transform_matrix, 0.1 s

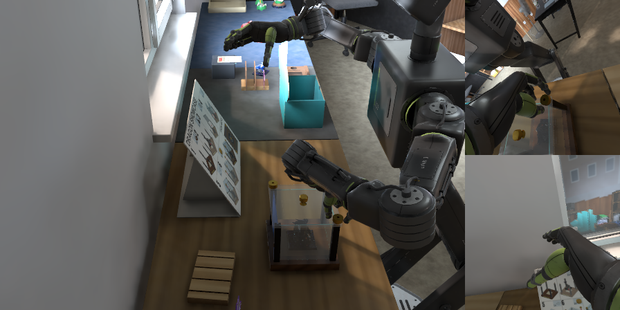R 455 -92 1277, 50 72 -48, 86 -36 35, 96, tips 15 -12 123, 21 106 124, 4 106 125, -13 107 122, -28 104 102. L 243 223 971, -1 -1 -100, 92 38 -1, 5, tips -1 -34 124, 31 -64 126, 7 -44 71, -10 -41 62, -22 -41 56. Camera 480 1144 1754, 1 -84 -54, -100 0 -2
right matrix: -0.083 0.862 0.501 0.455 0.586 -0.364 0.724 -0.092 0.806 0.353 -0.475 1.277; gripper: 0.096; thumb: 0.015 -0.012 0.123; index: 0.021 0.106 0.124; middle: 0.004 0.106 0.125; ring: -0.013 0.107 0.122; little: -0.028 0.104 0.102
left matrix: -0.380 0.925 -0.010 0.243 0.925 0.380 -0.011 0.223 -0.007 -0.014 -1.000 0.971; gripper: 0.005; thumb: -0.001 -0.034 0.124; index: 0.031 -0.064 0.126; middle: 0.007 -0.044 0.071; ring: -0.010 -0.041 0.062; little: -0.022 -0.041 0.056

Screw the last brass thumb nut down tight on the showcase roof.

right matrix: -0.084 0.861 0.501 0.455 0.586 -0.364 0.724 -0.092 0.806 0.355 -0.474 1.277
left matrix: -0.380 0.925 -0.011 0.242 0.925 0.380 -0.011 0.223 -0.006 -0.014 -1.000 0.971; gripper: 0.016; thumb: 0.013 -0.026 0.124; index: 0.017 -0.071 0.126
